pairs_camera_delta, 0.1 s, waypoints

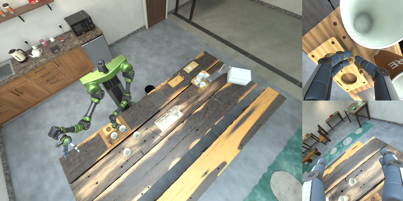R -662 444 1059, 40 91 8, -88 36 29, 126, tips 0 -75 146, 12 74 147, -12 74 147. L -485 390 1805, 6 46 89, 3 89 -46, 6, tips 0 12 143, 12 -11 146, -12 -11 146. Base. Camera 1850, -6 -46 -89

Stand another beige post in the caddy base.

R: position x=+0 y=+0 z=+0 thumb thumb_x=+0 thumb_y=+0 thumb_z=+0 index index_x=+0 index_y=+0 index_z=+0 middle middle_x=+0 middle_y=+0 middle_z=+0 | L: position x=+10 y=-15 z=-86 rotation rx=+0.4 ry=-14.2 rz=-9.6 grip=-6 thumb thumb_x=+0 thumb_y=-20 thumb_z=-11 index index_x=+0 index_y=+16 index_z=-7 middle middle_x=+0 middle_y=+16 middle_z=-7 | base forward=+0 left=-1 turn_left=+0.0
